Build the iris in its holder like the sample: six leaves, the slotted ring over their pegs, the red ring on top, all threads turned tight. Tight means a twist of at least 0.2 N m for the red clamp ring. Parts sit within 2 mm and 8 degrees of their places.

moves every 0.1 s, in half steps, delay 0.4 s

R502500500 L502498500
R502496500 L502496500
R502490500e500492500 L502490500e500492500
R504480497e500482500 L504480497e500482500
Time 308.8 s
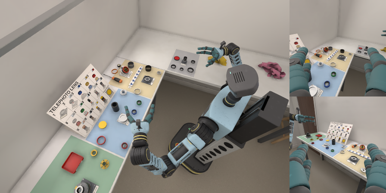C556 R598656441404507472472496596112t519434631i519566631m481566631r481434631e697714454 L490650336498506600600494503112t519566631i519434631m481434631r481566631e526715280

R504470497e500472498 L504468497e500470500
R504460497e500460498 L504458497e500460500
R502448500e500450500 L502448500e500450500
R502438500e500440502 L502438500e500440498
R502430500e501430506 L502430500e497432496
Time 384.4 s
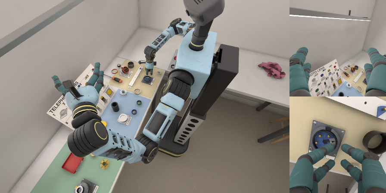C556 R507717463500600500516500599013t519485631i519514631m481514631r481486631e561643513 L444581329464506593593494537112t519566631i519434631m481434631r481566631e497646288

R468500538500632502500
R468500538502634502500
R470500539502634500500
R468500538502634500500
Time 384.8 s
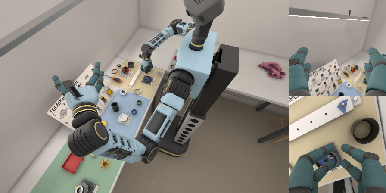C556 R501716469501600500579499561013t519485631i519514631m481514631r481486631e561644513 L444581329464506593593494537112t519566631i519434631m481434631r481566631e497646288

R468500536500632500500
R468500536500632502500
R468498538500632502500
R468498538500632502500e485506493
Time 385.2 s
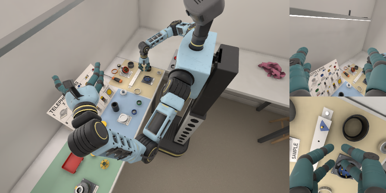C556 R495716475500600500599500490013t519485631i519514631m481514631r481486631e561646512 L444581329464506593593494537112t519566631i519434631m481434631r481566631e497646288

R470500539500630500500
R470500537502628500500
R473508531502612500500
R479516524502588500500
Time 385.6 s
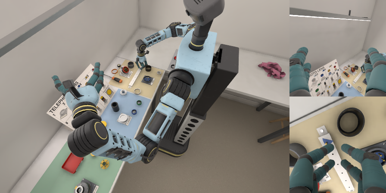C556 R489717482500600500558500419013t519485631i519514631m481514631r481486631e559648510 L444581329464506593593494537112t519566631i519434631m481434631r481566631e497646288

R489522516500556502500
R494522509500530502500
R501518504
hold
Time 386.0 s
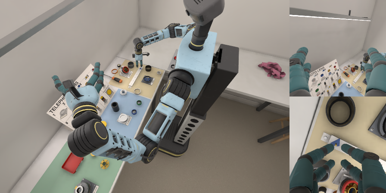C556 R484717487501600500502500400013t519485631i519514631m481514631r481486631e557649509 L444581329464506593593494537112t519566631i519434631m481434631r481566631e497646288

hold
hold
hold
R500504500t500502499i500498499m500498499r500502499
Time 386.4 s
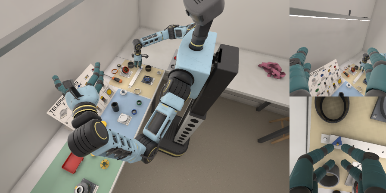C556 R483721489500600500483500401013t519485631i519514631m481514631r481486631e556651508 L444581329464506593593494537112t519566631i519434631m481434631r481566631e497646288

R500510500500498500500t500504499i500495499m500496499r500504499
R500516498t500502500i500498500m500499500r500502500
R502520500t500502499i500497499m500497499r500503499
R502520500t500499501i500502501m500502501r500498501
R504516501t500502499i500497499m500497499r500503499
hold
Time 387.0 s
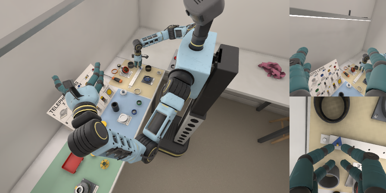C556 R483722489500600500483500401010t519487631i519513630m481513630r481487630e556652507 L444581329464506593593494537112t519566631i519434631m481434631r481566631e497646288

Rt500499501i500501501m500502501r500498501
Rt500501500i500498500m500498500r500502500
R502500500
Rt500499501i500502501m500501501r500499501
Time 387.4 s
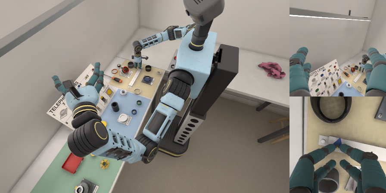C556 R483725488500600500484500401007t519488631i519512630m481512630r481489630e555653506 L444581329464506593593494537112t519566631i519434631m481434631r481566631e497646288

Rt500499501
Rr500497501
Rt500503500i500497500m500497500r500503500
Rt500505500i500495500m500495500r500505500
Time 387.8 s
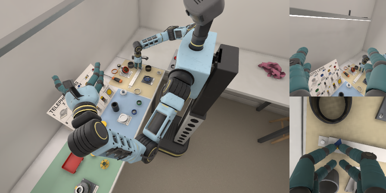C556 R483725488500600500484500401004t519489630i519510630m481510630r481491630e556653506 L444581329464506593593494537112t519566631i519434631m481434631r481566631e497646288

Rt500505500i500495500
Rt500500499m500495500r500505500
Rt500503499i500495498m500497499r500503499
Rt500504498i500494497m500496498r500504498
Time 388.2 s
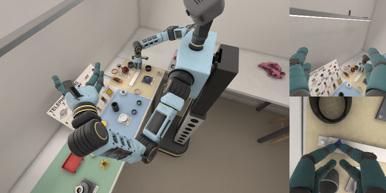C556 R483725488500600500484500401005t519490631i519510631m481510631r481490631e556653506 L444581329464506593593494537112t519566631i519434631m481434631r481566631e497646288

Rt500506498
R502498500m500496498r500504498
R502494500
R502482500
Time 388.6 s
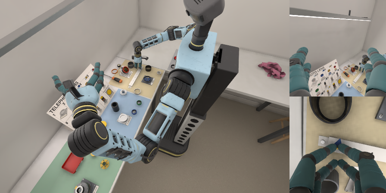C556 R483725488500600500484500401001t519491631i519508631m481507631r481493631e555653506 L444581329464506593593494537112t519566631i519434631m481434631r481566631e497646288

R502470500500498500500
R505462497500482500500
R507462493500464500500
R513472488500432500500
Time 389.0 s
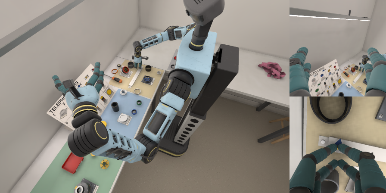C556 R483725488500600500484500401001t519492631i519509631m481507631r481494631e556653506 L444581329464506593593494537112t519566631i519434631m481434631r481566631e497646288

R518484483500404500500
R521492480500382500500
R523496478500372500500
R521498476500368500500
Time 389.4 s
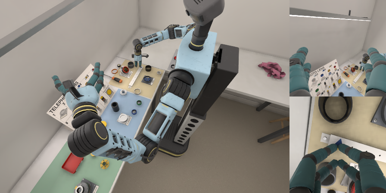C556 R483719488500600500496500400001t519492631i519509631m481507631r481494631e556651508 L444581329464506593593494537112t519566631i519434631m481434631r481566631e497646288

R523500476500366500500
R523500476498366500500
R523498476500366500500
R523498476500366498500
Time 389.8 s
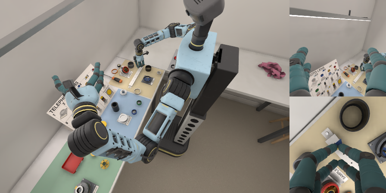C556 R486718484500600500557500418001t519492631i519509631m481507631r481494631e557649509 L444581329464506593593494537112t519566631i519434631m481434631r481566631e497646288

R523498476500366500500
R523500476500366500500
R523500476498366500500
R523500476498366500500e497484505
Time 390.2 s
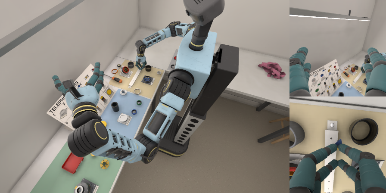C556 R490718480500600500598500480001t519492631i519509631m481507631r481494631e558647511 L444581329464506593593494537112t519566631i519434631m481434631r481566631e497646288

R523498476500366500500
R523498476500366500500
R523498476500366500500
R523500476500366500500
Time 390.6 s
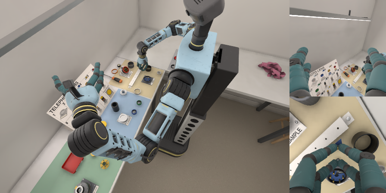C556 R493718476500600500584500554001t519492631i519509631m481507631r481494631e559645511 L444581329464506593593494537112t519566631i519434631m481434631r481566631e497646288

R521500476498366500500
R521500476498366500500
R521498476498366500500
R523498476500366500500
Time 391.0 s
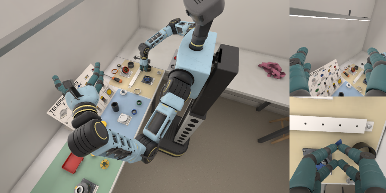C556 R497718472500600500524500597001t519492631i519509631m481507631r481494631e559643512 L444581329464506593593494537112t519566631i519434631m481434631r481566631e497646288

R523498476500368500500t500503499i500493497
R523502478500372500500e489486502
R520504480500380500500
R518510483498406500500
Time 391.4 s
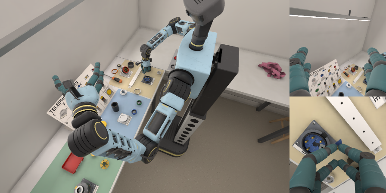C556 R500718468500600500450500587001t519492631i519509631m481507631r481494631e558641513 L444581329464506593593494537112t519566631i519434631m481434631r481566631e497646288

R513518488498434500500
R507520493498464500500
R504518499
R502512500500494500500
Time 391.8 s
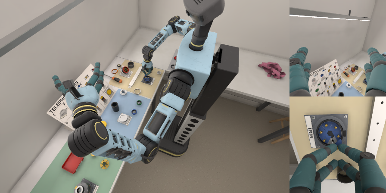C556 R503718464500600500406500533001t519492631i519509631m481507631r481494631e557639513 L444581329464506593593494537112t519566631i519434631m481434631r481566631e497646288

hold
hold
hold
R504500501502500500500
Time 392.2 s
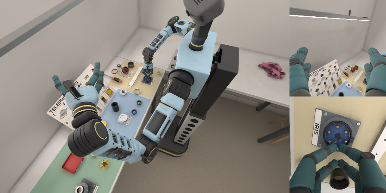C556 R504721463500600499401500511001t519492631i519509631m481507631r481494631e556640513 L444581329464506593593494537112t519566631i519434631m481434631r481566631e497646288

R504502501502498500500
R504504501
R502508500
R502510500
R502510502
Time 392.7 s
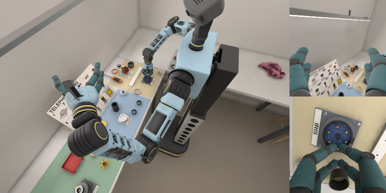C556 R504722463500600500401500511001t519492631i519509631m481507631r481494631e556640513 L444581329464506593593494537112t519566631i519434631m481434631r481566631e497646288

R502510502
R502508502
R502506500
hold
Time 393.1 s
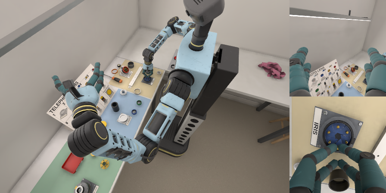C556 R504723463500600501400500510001t519492631i519509631m481507631r481494631e556641512 L444581329464506593593494537112t519566631i519434631m481434631r481566631e497646288

hold
hold
Rt500503499i500495498m500497499r500503499 L503514496496498497500t500494500i500506500m500506500r500494500
Rt500501500i500498500m500499500r500501500 L502532490493496493500t500488500i500512500m500512500r500488500
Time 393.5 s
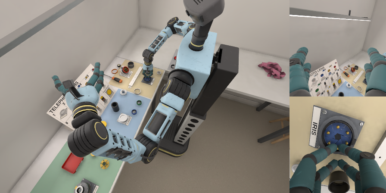C556 R504724463500600501400500510001t519492631i519509631m481507631r481494631e556641512 L444581329464506593593494537112t519566631i519434631m481434631r481566631e497646288

Rt500499500i500501500m500501500r500499500 L499564477487490485500t500488500i500512500m500512500r500488500
Rt500497500i500503500m500503500r500497500 L496594469482486478500t500489500i500511500m500511500r500489500
Rt500495500i500505500m500505500r500495500 L494616460477482473500t500489500i500511500m500511500r500489500
Rt500494500i500507500m500506500r500494500 L493628456474482468500t500489500i500511500m500511500r500489500
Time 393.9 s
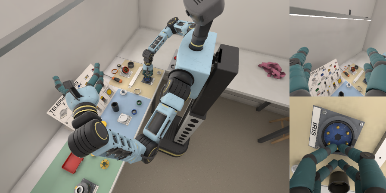C556 R504725463500600501400500510001t519492631i519509631m481507631r481494631e556641512 L444582329463507593593494537109t519562631i519437631m481437631r481563631e497646288

Rt500493500i500508500m500505500r500495500 L493634454472480468500t500489500i500511500m500511500r500489500e552536496
Rt500493500i500509500 L493636454472478468500t500489500i500511500m500511500r500489500e566530487
Rt500494501i500509501r500498500 L493636456472476470500t500489500i500511500m500511500r500489500e580522480
R504500503t500494501 L493634456472476470500t500488500i500511500m500511500r500489500e575520485
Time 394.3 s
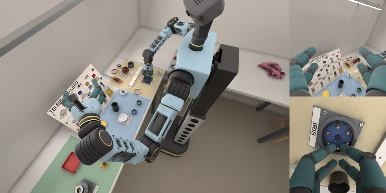C556 R504725463500600501400500510004t519490631i519510631m481510631r481490631e556641512 L443598324458521588588487545080t519547631i519451631m481451631r481549631e500652290

R504494503i500508502 L493634456473474470500t500495500i500511500m500511500r500489500e565520493
R503486505t500498501i500503501m500498499r500502499 L493634456473472470500t500495500i500505500m500505500r500495500
R500470510502500502500t500503499i500495499m500492497r500508497 L493636456473472472500t500498499
R498452520504500509500t500509497i500487496m500486494r500515494 L493636456473470474500t500493498i500507498m500507498r500493498
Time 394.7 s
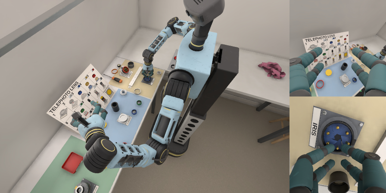C556 R504724463500600500400500510011t519487630i519514629m481514631r481486631e556641512 L441621315453541578579479558054t519533631i519464631m481464631r481536631e509658289

R490436541506500520500t500512495i500483493m500483492r500517492 L491636453473470474500t500499500i500502500m500502500r500498500
R483426564508500530500t500497502i500503502m500507502r500493502 L491636453474470476500
R476422587510500539500 L491634453474468476500
R471422600513500546500m500508503r500492503 L493636456474468478500
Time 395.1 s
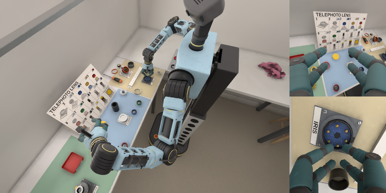C556 R504721464499600501400499510012t519486630i519514630m481510630r481490630e556640513 L439645308451560563565477572040t519527631i519471632m481471632r481529632e520662288

R469426610514500550500 L493636456472466478500
R468428614514500552500 L491636455473466480500e527506506
R468436618516500552500 L489636455473466482500
R465444619515500554500 L489636455473466482500
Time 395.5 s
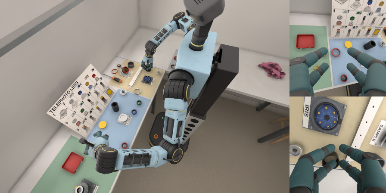C556 R500709475482598505402482509009t519487631i519512630m481512630r481488630e565634517 L437668299451574545548480585038t519526631i519473631m481473631r481527631e527665290

R465456619515500554500 L490632459475468485500
R466468616515500554500 L489622463476470487500
R474480595514500544500 L491602474483478492500
R484490568510500533500 L491580484489486496500
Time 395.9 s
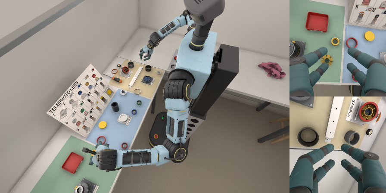C556 R494698493455588513411454507013t519485631i519514631m481514631r481486631e582627518 L435691291454585525529489595038t519527631i519472631m481472631r481528631e532667291

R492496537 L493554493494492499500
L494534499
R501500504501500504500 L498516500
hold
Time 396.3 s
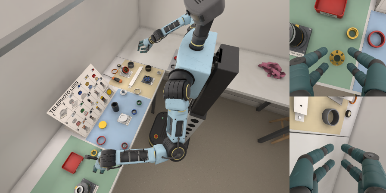C556 R487692513431570520429430502013t519485631i519514631m481514631r481486631e594623517 L433712285458591507514499599038t519527631i519472632m481472632r481528631e531669294

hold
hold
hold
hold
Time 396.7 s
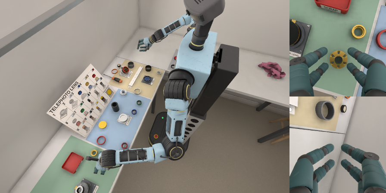C556 R487692515429567520432427501013t519485631i519514631m481514631r481486631e595623517 L432717285458591505512500599038t519527631i519472632m481472632r481528631e531670295

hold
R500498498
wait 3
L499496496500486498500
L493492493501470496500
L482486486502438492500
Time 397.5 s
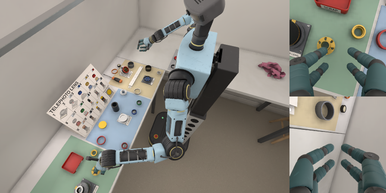C556 R487692515428567520432427501013t519485631i519514631m481514631r481486631e594623517 L432717285458591505512500599038t519527631i519472632m481472632r481528631e531670295

L473480480502412492500e450510516
L466478475499390494500e434512525
L465476472496380497500e424510533
L465480472495382503500e423510539
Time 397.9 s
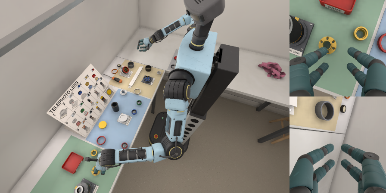C556 R487692515428567520432427501013t519485631i519514631m481514631r481486631e594623517 L432716284459591501502500600038t519527631i519472632m481472632r481528631e530670295

L468488475493394507500
L478504479492424509500
R502498500 L485520485494452507500
L494526491495476503500
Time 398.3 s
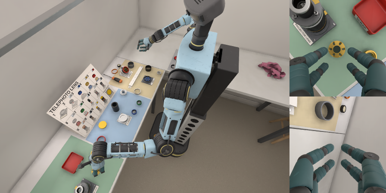C556 R487692515428567520432427501013t519485631i519514631m481514631r481486631e594623517 L426713280469593479445500584038t519527631i519472632m481472632r481528631e520672299

L497524493498490502500
hold
hold
L502502500
